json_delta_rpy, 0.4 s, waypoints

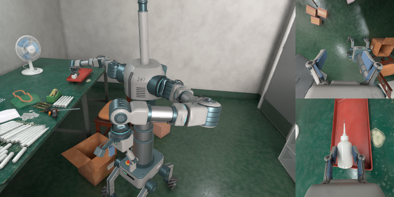R -81 -966 91, -40 -63 -67, -57 74 -36, 42. L 515 309 249, 0 0 -100, 0 -100 0, 96. Base. Camera 849 668 777, -70 -53 -47, -62 78 4

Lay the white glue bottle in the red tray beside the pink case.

{"right": {"position": {"x": -3.4, "y": -2.1, "z": -25.2}, "rotation": {"roll": 0.1, "pitch": 0.1, "yaw": 0.9}, "grip": 0.31}, "left": {"position": {"x": 0.0, "y": 0.2, "z": -0.1}}}
